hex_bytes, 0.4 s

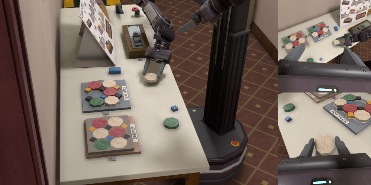R 59 1026 1623, -33 55 -76, -92 0 40, 57. L 179 672 1406, -66 68 33, 44 -1 90, 110. Base. Camera 1920, 0 57 82, 100 0 0

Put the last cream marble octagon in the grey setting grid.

AA7A859D473980C8878DB800800800800800800000800800800
